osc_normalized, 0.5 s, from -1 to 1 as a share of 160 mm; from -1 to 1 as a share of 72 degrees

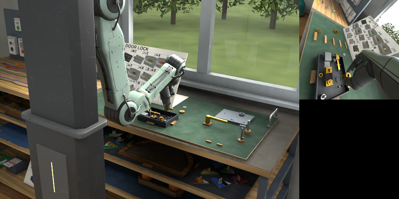R 558 32 90, 8 -8 -99, 66 75 -1, 6, tips 19 39 148, 21 73 150, 8 55 76, -13 51 67. Base. Camera -800 -758 735, 78 51 -37, 55 -83 1

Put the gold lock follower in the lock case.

[0.000, 0.014, -0.167, 0.005, -0.004, 0.006, 1.00, 0.000, 0.000, 0.000, 0.000, 0.000, 0.000, 0.000, 0.000, 0.000, 0.000, 0.000, 0.000, 0.000, 0.000, 0.000]
